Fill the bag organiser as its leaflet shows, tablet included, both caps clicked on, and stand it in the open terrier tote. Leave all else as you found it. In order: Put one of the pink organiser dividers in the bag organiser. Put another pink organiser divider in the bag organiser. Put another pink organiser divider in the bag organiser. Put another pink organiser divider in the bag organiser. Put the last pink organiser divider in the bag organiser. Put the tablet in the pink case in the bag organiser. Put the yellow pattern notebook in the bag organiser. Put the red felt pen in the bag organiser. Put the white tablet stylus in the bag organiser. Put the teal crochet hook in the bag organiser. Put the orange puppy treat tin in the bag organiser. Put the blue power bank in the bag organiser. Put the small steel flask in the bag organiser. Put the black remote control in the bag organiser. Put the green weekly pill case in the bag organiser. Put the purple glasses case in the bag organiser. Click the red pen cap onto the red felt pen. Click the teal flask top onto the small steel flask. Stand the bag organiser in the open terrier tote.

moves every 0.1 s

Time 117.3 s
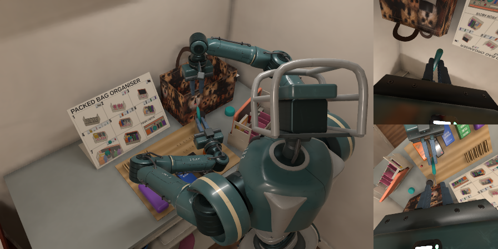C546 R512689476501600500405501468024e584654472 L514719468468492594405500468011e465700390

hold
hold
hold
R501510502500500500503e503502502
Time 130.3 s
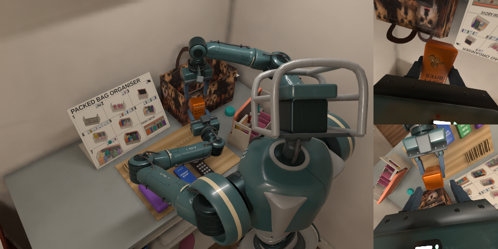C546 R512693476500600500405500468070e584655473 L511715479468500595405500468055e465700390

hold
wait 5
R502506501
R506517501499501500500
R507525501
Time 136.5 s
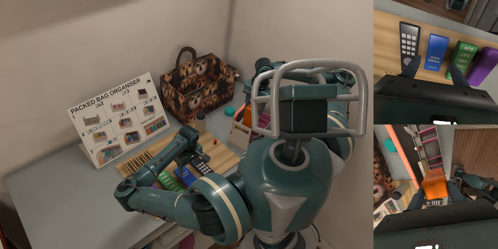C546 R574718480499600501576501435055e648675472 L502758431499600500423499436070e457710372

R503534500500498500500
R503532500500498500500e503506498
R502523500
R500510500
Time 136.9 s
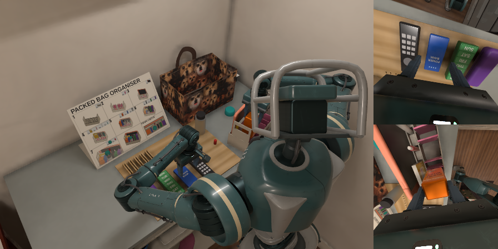C546 R575731480499600501578501438055e650678471 L503758431499600500423499436070e457710372

hold
hold
hold
R498501497 L499510501
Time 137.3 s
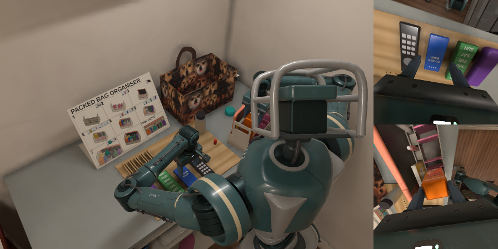C546 R575731480499600501578501438055e650678471 L502758431499600500423499436070e456710372

R497503495 L499519501500500499500
R497506494499499500500 L499523501
R498507495 L498520501
R499509497 L499513500500501500500
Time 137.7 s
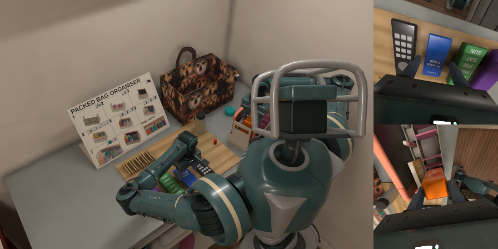C546 R574734477499600500579501438055e649679471 L502767431499600500423500436070e458713371

R500512499 L500505500
R500514500
R500514500
R500509500
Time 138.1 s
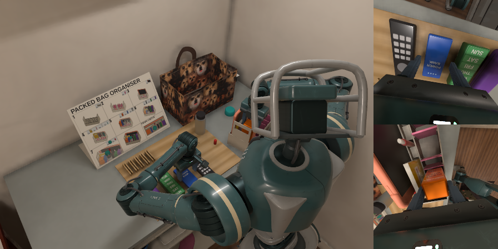C546 R574740477499600500579501438055e649681471 L502767431499600500423500437070e458714371

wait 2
R500499500
R500500500 L500501500
R500507500 L500507500e501499499
R500515500 L500515500500499499500
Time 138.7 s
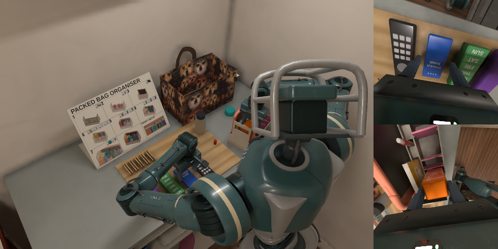C546 R574741477499600500579501438055e648681471 L502768431499600500423500437070e458714370

R500521500500500499500 L501518500
R500523500 L501517499
R500521500 L500510500
R500517499
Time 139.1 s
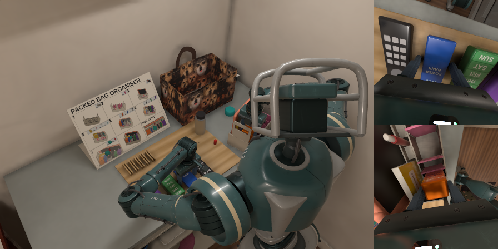C546 R574750478500600500579500438055e647684472 L502775431500600500423500436070e459716369

R500509499
R500503500
hold
hold
R500500500501500500510 L500500500500500500460
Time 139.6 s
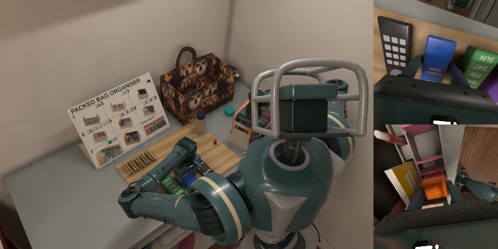C546 R574753477500600500579500438055e647685472 L502775431500600500423500436070e459716369

R500500500501500500506 L500499500500500500460
R500500500500500500500 L500499500500500500460
L500500500
hold
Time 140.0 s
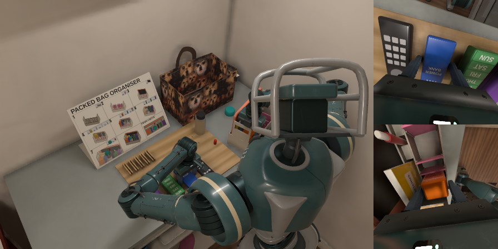C546 R574753477500600500579500438061e647685472 L502775431500600500423500436064e459716369

L500500500500500500460
L500500500500500500490
L500500500500500500490
L500500500500500500490
hold
R501492500 L500493501501500501500
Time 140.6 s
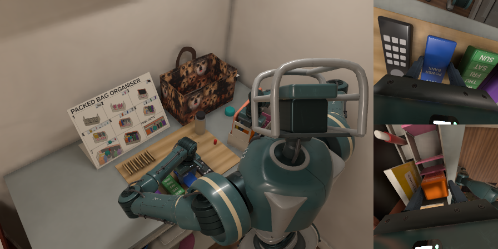C546 R574753477500600500579500438061e647685472 L502775431500600500423500436057e459716369

R501478500 L500480502502500501500
R501469500 L501470509507502504500
R500470499 L503466519515503508500
R499471500500502500500 L504466528522504513500
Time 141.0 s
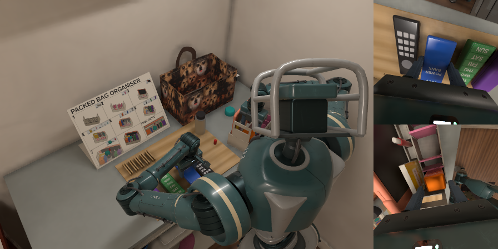C546 R574742477500600500579500438061e648682471 L502764435494599511422502438057e458713371

R496470500500504500500 L505466533527505515500e500489512
R494471500500506500500 L505465535529506516500
R492475500500507500500 L505464536529506516500
R486475500500514500500 L506463536529506516500
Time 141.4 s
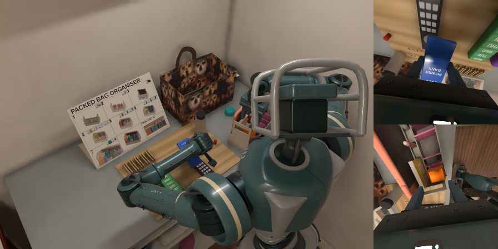C546 R572730477500600500574501432061e646678473 L504750449476583550416507447057e459709376

R475470500500525500500 L506462536529506516500
R465468499500535500500e462487515 L507462534529506516500e506494513
R458470498499541500500e455485514 L506461534530506516500e506493513
R455472498499544500500e452485512 L508460533530506517500e507494514
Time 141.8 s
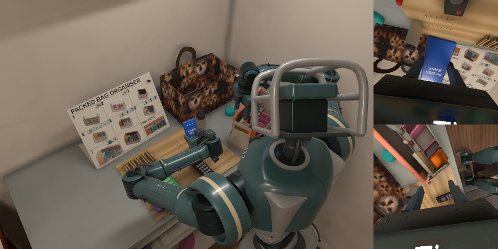C546 R559718477500600500536500407061e632674478 L507734464466548581410507458057e461707382

R454473499500545500500e451485508 L508460532529506517500e508496513
R455473499500545500500e452484505 L508463528527506515500e507496511
R455474499500545500500e453483501 L506469523523505512500e506496509
R455474499500546500500 L504479515515503508500
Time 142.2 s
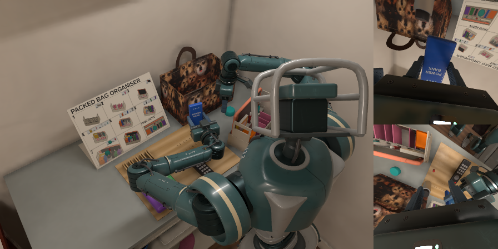C546 R540706477501600500472500404061e612667480 L511719476467507594406502467057e464705387

R454475498501546501500 L503490507507502504500
R455476498501545501500
R455478499501544501500
R461482499500539500500e461485486
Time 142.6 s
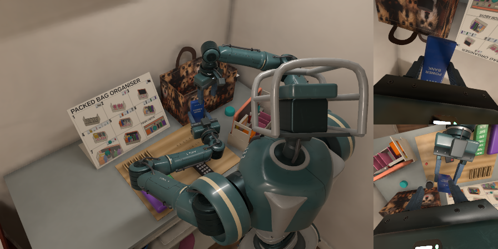C546 R521696476501600500420500440061e592660477 L511717477469500595405500469057e465705387

R470488499500531500500e470487487
R481493500501520501500
R492497500501509501500
hold
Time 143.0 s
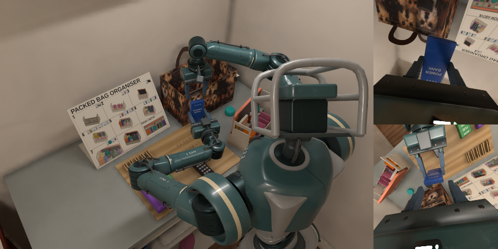C546 R512692476501600500405501469061e583657473 L511717477469500595405500469057e465705387

hold
hold
R503511501499500501511
R506523501
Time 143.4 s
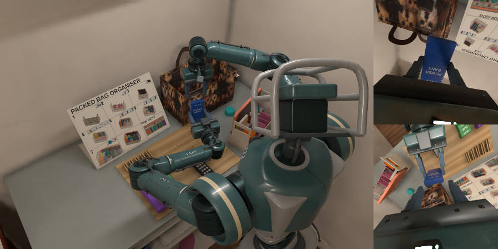C546 R512694476500600500405500469066e584657473 L511717477469500595405500469057e465705387

R505528501499499501500
R502524500
R500514499
hold
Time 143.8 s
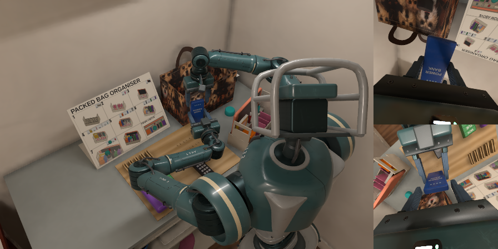C546 R513703476499600499405499468072e587663475 L511717477469500595405500469057e465705387

hold
hold
R500500500500500500460
R500500500500500500460
R500500500500500500460
